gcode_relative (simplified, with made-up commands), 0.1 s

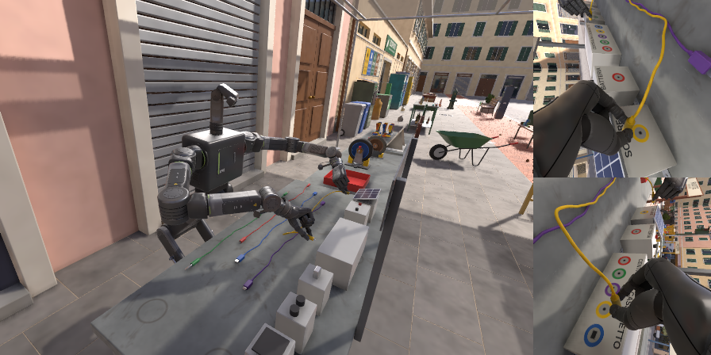R 591 -144 103, 67 0 -75, 1 100 0, 1, tips 18 35 124, 16 58 126, 6 45 62, -10 43 56, -22 42 51. L 593 344 102, 66 2 -75, -4 100 0, 2, tips 15 -34 123, 16 -56 125, 7 -45 63, -10 -43 56, -22 -42 51. Base. Camera 855 -923 653, -47 80 -38, 85 53 5

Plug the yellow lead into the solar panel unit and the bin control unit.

T1 G91 G1 X5.0 Y2.1 Z-1.1 A0.0 B0.0 C0.0 S0.0
T1 M100 (thumb) -0.6 -3.5 1.0
T1 M100 (index) -0.5 3.5 1.5
T2 G91 G1 X4.3 Y-0.1 Z-0.8 A-0.2 B0.0 C-0.3 S0.0
T2 M100 (thumb) 0.0 3.0 1.5
T2 M100 (index) -0.5 -3.0 1.5
